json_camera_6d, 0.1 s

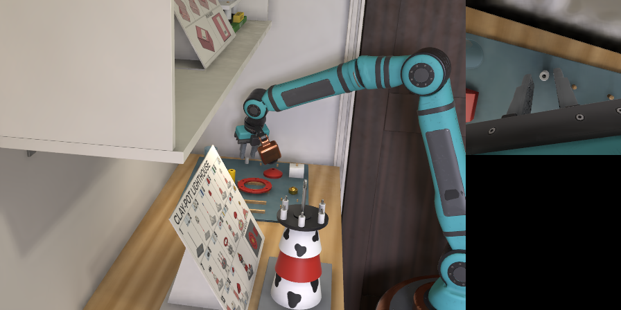R 52 -2 2042, -15 75 64, 94 -10 33, 30. Camera 1557, 3 -93 -37
{"arm": {"position": [0.052, -0.002, 2.042], "rotation": [-0.315, -0.653, 0.689, 0.938, -0.102, 0.333], "gripper": 0.030}}

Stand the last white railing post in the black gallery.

{"arm": {"position": [0.052, 0.010, 2.047], "rotation": [-0.316, -0.653, 0.688, 0.937, -0.102, 0.333], "gripper": 0.030}}
